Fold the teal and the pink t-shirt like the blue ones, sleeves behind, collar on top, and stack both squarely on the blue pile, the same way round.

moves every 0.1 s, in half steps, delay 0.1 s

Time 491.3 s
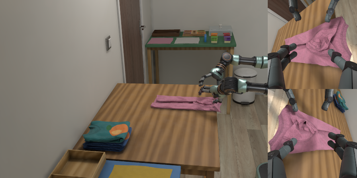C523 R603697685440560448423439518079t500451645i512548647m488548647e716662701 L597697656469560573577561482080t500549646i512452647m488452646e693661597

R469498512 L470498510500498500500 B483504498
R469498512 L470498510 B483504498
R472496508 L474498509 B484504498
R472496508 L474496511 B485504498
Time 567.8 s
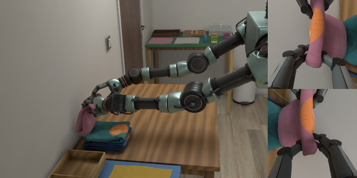C523 R441662603409534475463407508006t500483646i512506647m488507647e572626609 L435662575429534561537593492004t500513646i512492647m488492647e551628513

hold
R507494498
R509492498 L509492498
hold
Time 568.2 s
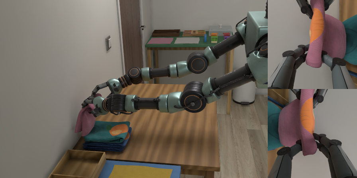C523 R441662603409534475463407508006t500483646i512506647m488507647e573627609 L435662575429534561537593492004t500513646i512492647m488492647e551628513

R509494498
hold
hold
R504496499499502502500
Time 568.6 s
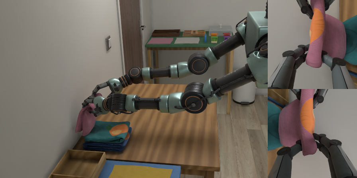C523 R441662602409534475463408508006t500483646i512506647m488507647e573628609 L435661575429534561537593492004t500513646i512492647m488492647e552629513

hold
hold
hold
hold
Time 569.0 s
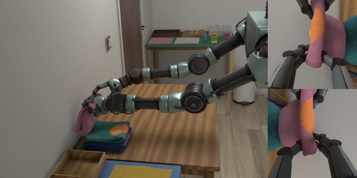C523 R441662602409533476464407509006t500483646i512506647m488507647e573628609 L435661575429534561537593492004t500513646i512492647m488492647e552629513

hold
hold
hold
hold
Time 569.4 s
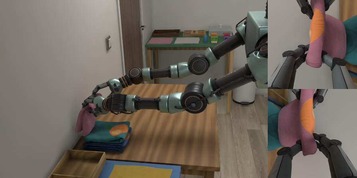C523 R441662602409533476464407509006t500483646i512506647m488507647e573628609 L435661575429534561537593492004t500513646i512492647m488492647e552629513

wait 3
R509500498 L507500498
R511504497500498500500 L511506497
R514512496 L514512496500502500500
R518514497500498500500 L518514497
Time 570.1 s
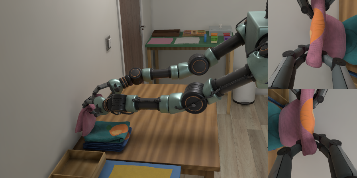C523 R442663602409533475464407509006t500483646i512506647m488507647e574629609 L436663575429534562537593492004t500513646i512492647m488492647e553630513

R522518496500498500500 L521516494502502501500
R524514497500498500500 L525516495
R528514496498498499500 L527514494501502498500
R529512494498498499500 L529512494
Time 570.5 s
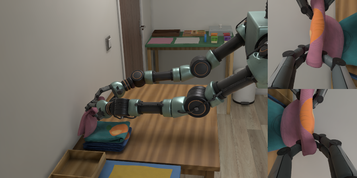C523 R445667602410534474463407508006t500483646i512506647m488507647e578634608 L439667574430533563537593492004t500513646i512492647m488492647e556635512

R529514494 L529512494
R529512494499498498500 L529512494500502500500
R529514494 L529512494501502498500
R526514495498496499500 L527516494501504498500
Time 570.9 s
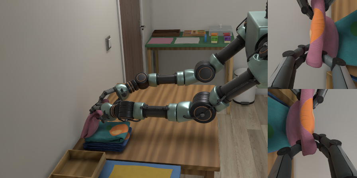C523 R451670601410535472462408509006t500483646i512506647m488507647e583640607 L445670573431534564538592491004t500513646i512492647m488492647e561641511

R527516494 L525516495
R526516495499496502500 L525516493502504501500
R525516493 L526516495
R525516495499496502500 L525516493502504501500
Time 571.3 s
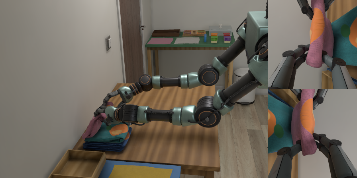C523 R456674600411534470462408508006t500483646i512506647m488507647e587644607 L449674572433534566538592491004t500513646i512492647m488492647e565645510

R525516495498496499500 L523516494
R520512498 L518512495500502500500
R517510499498498499500 L518512497500502500500
R513506498 L513506498
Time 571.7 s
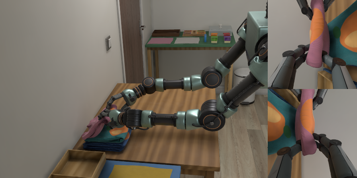C523 R460678599412534468462408508006t500483646i512506647m488507647e590647606 L453678572434534567538592491004t500513646i512492647m488492647e568647509

R509504498 L509504497
hold
hold
hold
